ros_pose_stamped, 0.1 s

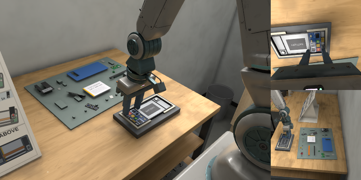R 424 -3 39, 11 1 -99, 0 100 1, 38. Camera 33 378 479, 59 -58 -56, -67 -74 7
pose: {position: {x: 0.4242, y: -0.0034, z: 0.0393}, orientation: {x: -0.002, y: 0.998, z: 0.003, w: 0.057}}
gripper: {position: 0.0377}

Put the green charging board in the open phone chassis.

pose: {position: {x: 0.4242, y: -0.0033, z: 0.0443}, orientation: {x: -0.002, y: 0.998, z: 0.003, w: 0.057}}
